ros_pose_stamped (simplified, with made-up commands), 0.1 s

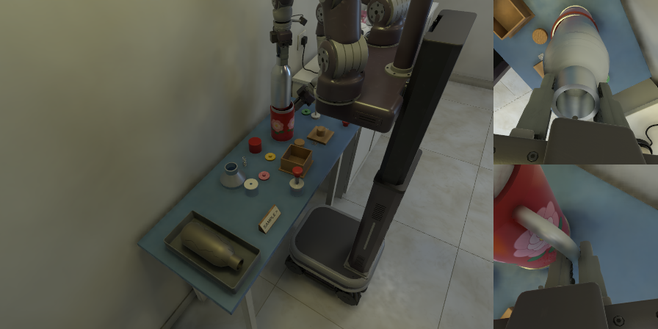R 396 -176 97, 50 49 -71, 70 -71 0, 11. L 396 -80 403, 0 -1 -100, 73 -68 1, 44. Base. Camera -191 932 982, 45 -55 -71, -82 -57 -8
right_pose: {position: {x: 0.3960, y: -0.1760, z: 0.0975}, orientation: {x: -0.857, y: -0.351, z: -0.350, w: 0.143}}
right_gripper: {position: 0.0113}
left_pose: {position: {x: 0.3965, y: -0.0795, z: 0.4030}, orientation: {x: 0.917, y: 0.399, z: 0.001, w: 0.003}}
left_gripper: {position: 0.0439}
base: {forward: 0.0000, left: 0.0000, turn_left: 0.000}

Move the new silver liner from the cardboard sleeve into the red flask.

right_pose: {position: {x: 0.3959, y: -0.1759, z: 0.0977}, orientation: {x: -0.856, y: -0.352, z: -0.351, w: 0.142}}
right_gripper: {position: 0.0000}
left_pose: {position: {x: 0.3961, y: -0.0777, z: 0.3662}, orientation: {x: 0.917, y: 0.398, z: 0.000, w: 0.003}}
left_gripper: {position: 0.0400}
base: {forward: 0.0001, left: 0.0000, turn_left: 0.000}
